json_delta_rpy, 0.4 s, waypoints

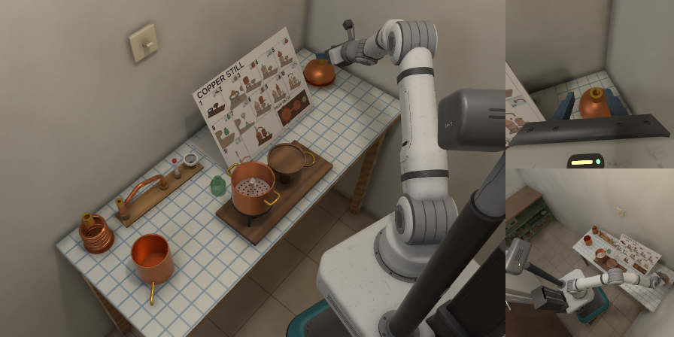R 786 -294 153, 82 2 -58, 2 -100 -1, 58. Base. Camera -214 616 1258, 51 -31 -80, -52 -85 0

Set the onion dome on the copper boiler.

{"arm": {"position": {"x": 21.9, "y": -13.7, "z": -26.9}, "rotation": {"roll": 0.0, "pitch": -0.1, "yaw": -1.1}}}
